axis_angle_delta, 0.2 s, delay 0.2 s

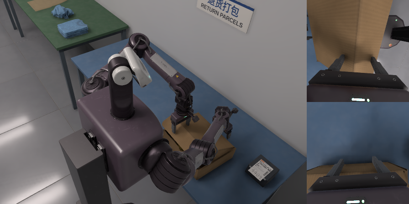R 699 -28 888, 31 0 -95, -7 -100 -2, 88. L 443 71 1013, 5 0 -100, -100 7 -5, 82. Base. Camera -237 -498 2042, 46 55 -70, 78 -62 4

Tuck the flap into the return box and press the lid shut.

right position: -0.7 0.0 0.0
left position: 0.0 0.0 0.0; rotation: 0.49 -0.83 -0.27 0.1; gripper: 8.2
base: 0.0 0.0 0.0
